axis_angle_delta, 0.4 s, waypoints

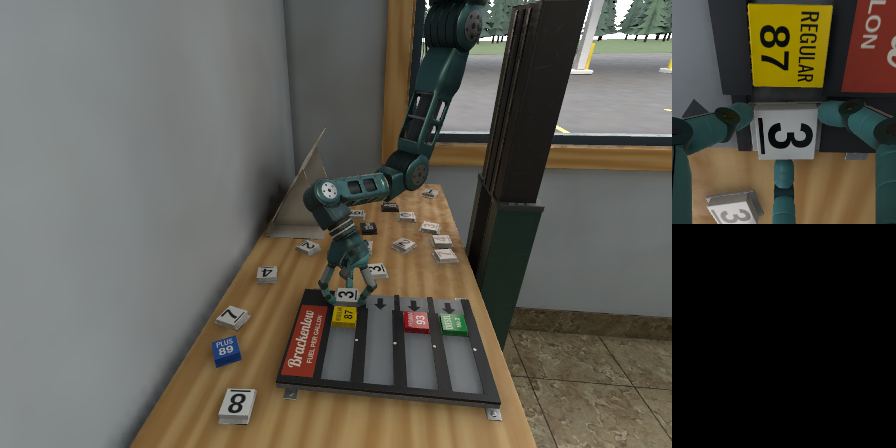R 293 303 33, 0 1 -100, 88 -48 0, 57, tips 0 -37 152, 34 20 152, -30 17 152. Base. Camera 228 975 573, 12 -88 -47, -99 -13 -1

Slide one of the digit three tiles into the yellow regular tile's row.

position: 0.2 3.1 0.3; rotation: 0.99 0.04 -0.13 6.3; gripper: 6.8; thumb: 0.0 -0.5 0.0; index: 0.3 0.1 0.0; middle: -0.7 0.4 0.1
base: 0.0 0.0 0.0
